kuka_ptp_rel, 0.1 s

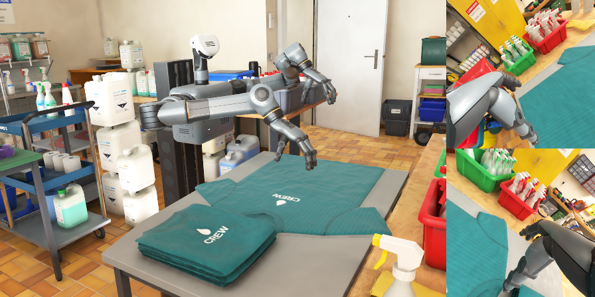R joints 64 84 -54 106 74 -66 43, 641 -322 216, -1 0 -100, 100 0 -1, 96, tips 17 -12 122, 29 105 124, 6 106 125, -18 106 121. L joints 74 71 -41 126 74 -96 68, 534 141 318, 0 0 -100, -100 0 0, 96, tips 17 13 122, 29 -106 124, 6 -107 125, -18 -106 121. Torso joints 529. Base. Camera 1086 -1320 597, -55 78 -29, 82 57 -6

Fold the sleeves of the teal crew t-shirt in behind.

R: PTP_REL {A1 -0.51, A2 -0.24, A3 -0.24, A4 -0.20, A5 -0.52, A6 0.62, A7 0.06}
R: SET_index({index_x -0.1, index_y -1.0, index_z 0.4})
R: SET_middle({middle_x 0.0, middle_y -1.4, middle_z 0.0})
L: PTP_REL {A1 -1.31, A2 0.38, A3 -0.35, A4 -0.29, A5 -1.07, A6 1.31, A7 -0.76}
L: SET_thumb({thumb_x 0.0, thumb_y -2.0, thumb_z 0.7})
L: SET_index({index_x 0.0, index_y 1.8, index_z 0.6})
L: SET_middle({middle_x 0.0, middle_y 1.7, middle_z 0.0})
L: SET_ring({ring_x 0.1, ring_y 1.1, ring_z 0.0})
